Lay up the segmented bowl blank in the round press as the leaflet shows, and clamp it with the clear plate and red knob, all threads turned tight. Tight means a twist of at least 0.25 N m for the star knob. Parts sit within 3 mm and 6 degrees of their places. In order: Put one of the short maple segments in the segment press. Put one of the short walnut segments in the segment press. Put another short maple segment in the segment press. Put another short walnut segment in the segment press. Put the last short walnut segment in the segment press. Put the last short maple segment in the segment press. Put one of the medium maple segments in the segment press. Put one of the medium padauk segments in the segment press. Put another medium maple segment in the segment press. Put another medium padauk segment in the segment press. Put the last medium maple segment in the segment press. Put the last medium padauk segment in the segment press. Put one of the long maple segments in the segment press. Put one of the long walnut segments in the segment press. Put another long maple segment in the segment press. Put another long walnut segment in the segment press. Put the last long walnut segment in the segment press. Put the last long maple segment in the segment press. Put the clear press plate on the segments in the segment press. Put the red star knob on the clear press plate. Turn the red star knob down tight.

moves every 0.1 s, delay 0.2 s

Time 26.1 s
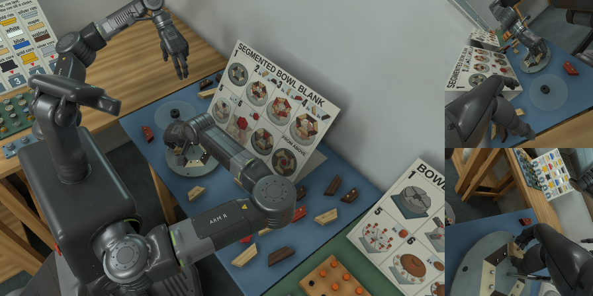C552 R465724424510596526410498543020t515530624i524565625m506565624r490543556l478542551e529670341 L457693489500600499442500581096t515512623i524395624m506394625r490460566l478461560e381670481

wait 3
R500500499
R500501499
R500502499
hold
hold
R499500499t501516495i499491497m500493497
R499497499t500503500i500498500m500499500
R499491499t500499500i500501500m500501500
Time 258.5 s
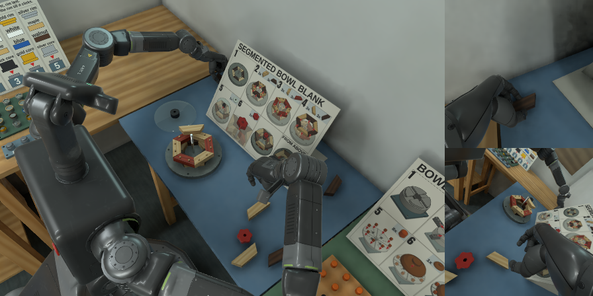C552 R525702369500600500438500578021t515522624i515573625m506544574r490540566l479539559e529671279 L499729514521594473421500438010t515472624i516436625m507457571r490460563l479461557e400666479

Lm500500497r500500497l500500498
Lm500500497r500499497l500499498
L499495499
L499489499m500500497r499499498l500499498
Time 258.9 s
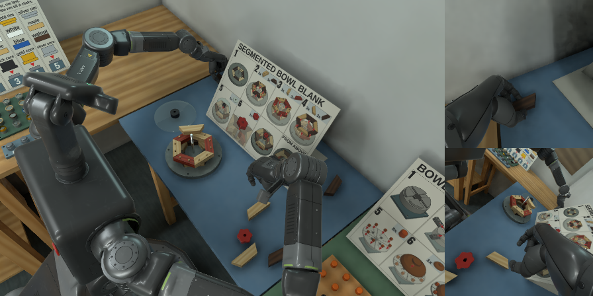C552 R525702369500600500438500578021t515522624i515573625m506544574r490540566l479539559e529671279 L499729514521594473421500438010t515471624i516436625m507456567r491460559l479461554e400666479

L498480498
L497473497e496486499
L491469491m500499499r500499499l500499499
L482469483
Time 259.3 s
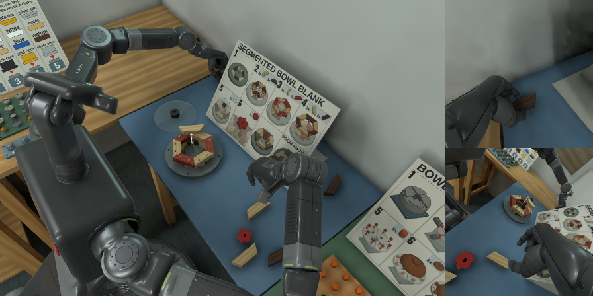C552 R525702370500600500438500578021t515522624i515573625m506544574r490540566l479539559e529671279 L499724514521594473421500438010t515471624i516436625m507456564r490459557l479460552e399664479

L473470477e463486500
L467475474
L466479472500501500500
L466481471e458504498
